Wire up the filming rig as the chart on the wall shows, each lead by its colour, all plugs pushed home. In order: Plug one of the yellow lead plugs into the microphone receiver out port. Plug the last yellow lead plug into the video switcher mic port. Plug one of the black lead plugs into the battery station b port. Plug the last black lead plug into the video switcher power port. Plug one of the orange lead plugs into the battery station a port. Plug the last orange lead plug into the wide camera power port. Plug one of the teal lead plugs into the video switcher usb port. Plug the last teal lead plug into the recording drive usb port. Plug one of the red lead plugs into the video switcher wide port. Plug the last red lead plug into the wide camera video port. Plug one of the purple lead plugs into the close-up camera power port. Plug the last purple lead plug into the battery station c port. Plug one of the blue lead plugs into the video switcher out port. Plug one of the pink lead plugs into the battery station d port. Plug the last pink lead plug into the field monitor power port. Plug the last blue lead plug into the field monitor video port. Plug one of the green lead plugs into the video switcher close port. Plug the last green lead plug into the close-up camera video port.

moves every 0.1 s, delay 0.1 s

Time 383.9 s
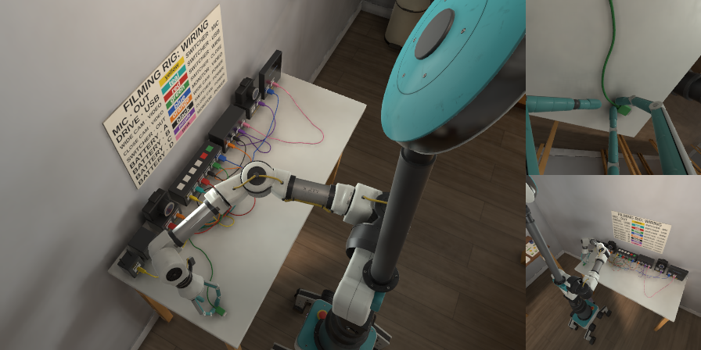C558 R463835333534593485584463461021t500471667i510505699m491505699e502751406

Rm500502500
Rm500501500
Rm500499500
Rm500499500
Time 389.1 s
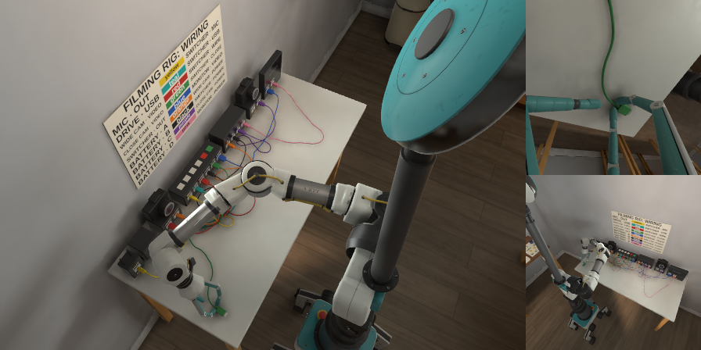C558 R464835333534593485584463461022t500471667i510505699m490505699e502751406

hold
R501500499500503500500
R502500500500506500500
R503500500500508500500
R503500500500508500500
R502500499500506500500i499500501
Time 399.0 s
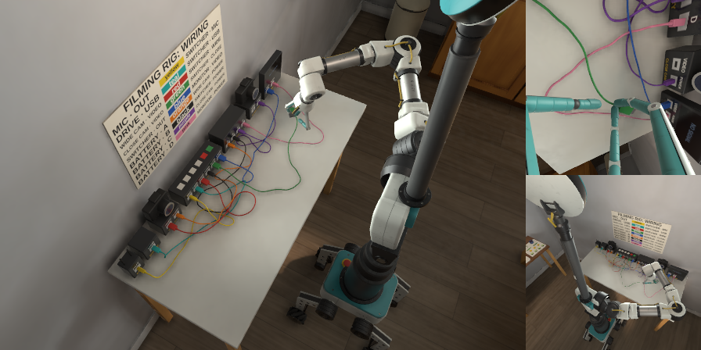C558 R537818527485593534461463585017t500471667i505505698m494507700e631738531

R448503508500450501500
R455506507500459501500e488505501
R462509508500471501500
R468510509501482501500
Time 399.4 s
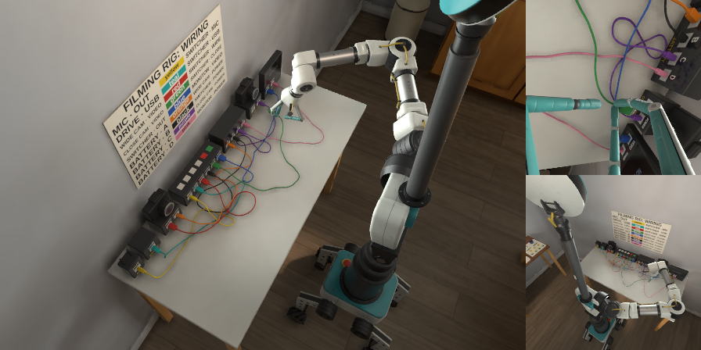C558 R517820530469593520422463551017t500471667i505505698m494507700e626740532

R477510507501490501500
R485508506
hold
R497501500
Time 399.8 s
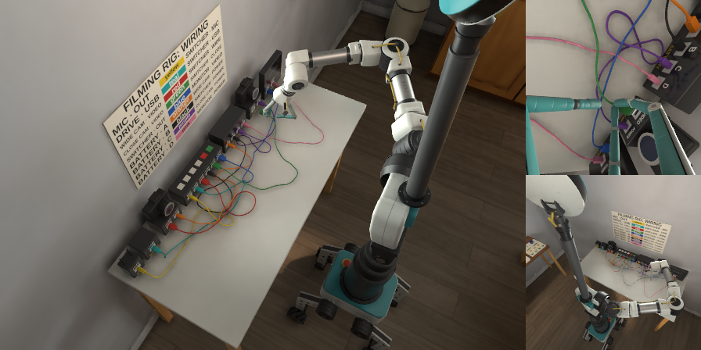C558 R511824532467593518418463543017t500471667i505505698m494507700e622741532

R499499499500500501500
R500499499
hold
hold
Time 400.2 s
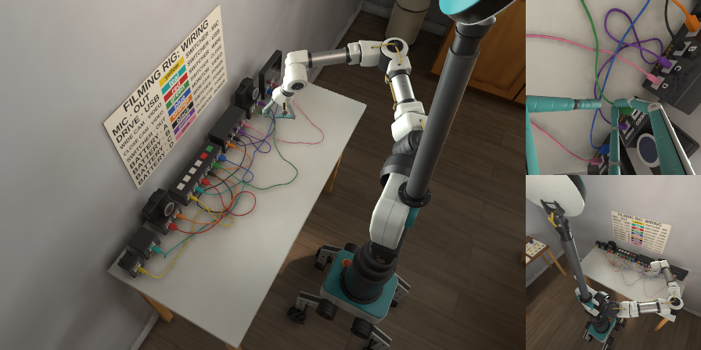C558 R511824532467593518418462543017t500471667i505505698m494507700e622741532

R497501502500501497500
R493503505500503494500
R489505508500504492500
R488506508500504492500
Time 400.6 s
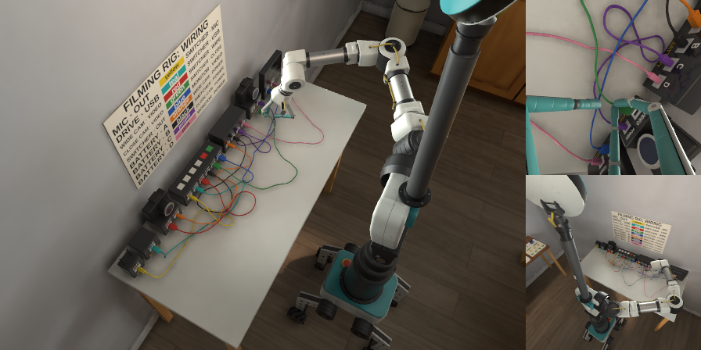C558 R510825533470594518418465545017t500471667i505505698m494507700e619741531

R490504506500503494500
R493502504
R495499502
R497498501
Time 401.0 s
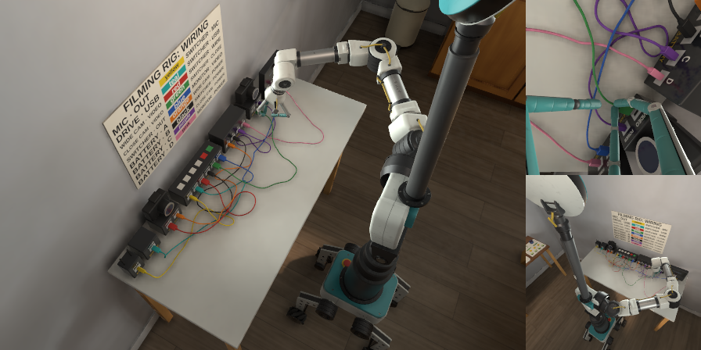C558 R507827536477596519417471548017t500471667i505505698m494507700e611740530

R497498501
hold
R497498500
R498498500
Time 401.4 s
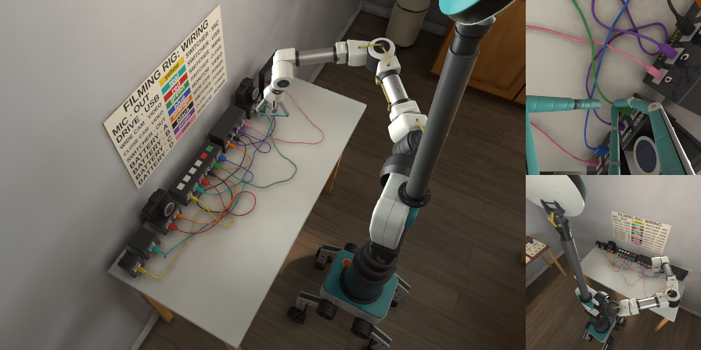C558 R506827537477596519417471547017t500471667i505505698m494507700e610740530

R497498500
R497498501
hold
hold
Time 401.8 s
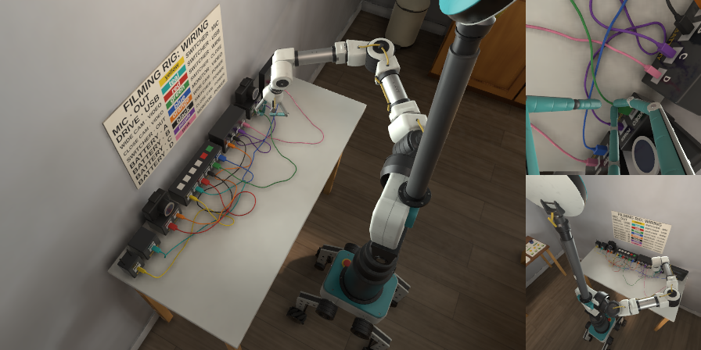C558 R505826537477596519417471547016t500471667i505503698m493505700e609740530

hold
hold
R497498500
R495497501
R494497502
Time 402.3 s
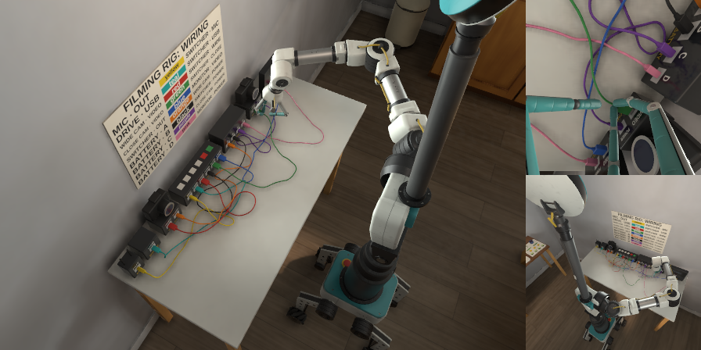C558 R505826537477596519417471547015t500471667i505503698m493505700e609740530

R493497503
R493496503
R492496503i498501500m506499498
R491496504i497504501m510500497
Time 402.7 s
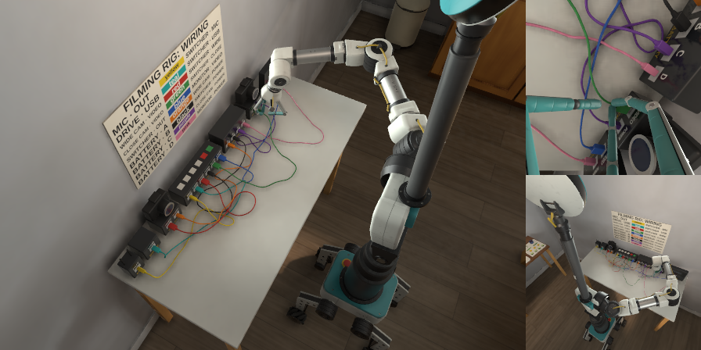C558 R503826538478596519417471548015t500471667i505498697m493500699e607740530

R491497503i495508501m514502496
R491498503i492514501m517507495
R491497504i492514501m517508495
R490497505
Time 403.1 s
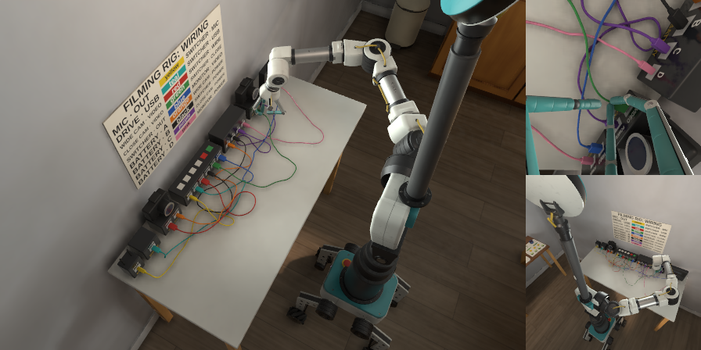C558 R502826539478596518417472548016t500471667i507495698m495496697e605740529

R488497505
R487497505
R488498504
R489498504
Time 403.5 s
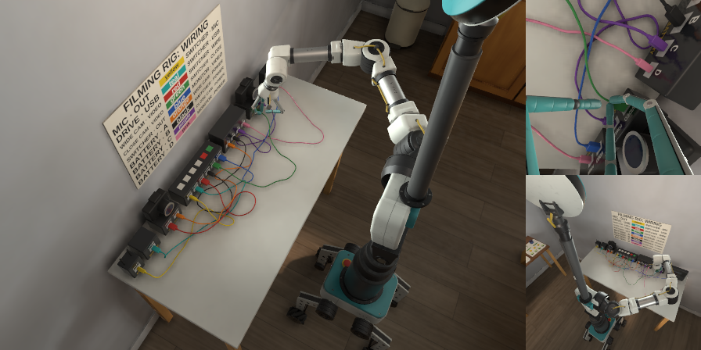C558 R501825540478596518417472548018t500471667i507493698m495494696e604740529

R491499503
R497500500
R502500497e509500502
R506501494e511497502
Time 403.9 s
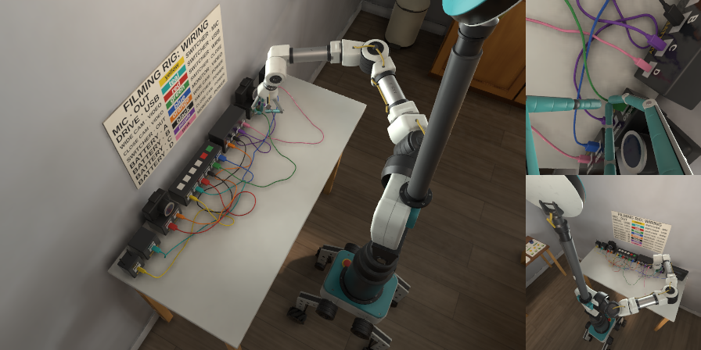C558 R501825540478596518417472548018t500471667i507493698m495495696e604740529

R508501493e510498502
R507501493
R506500495
R503500496
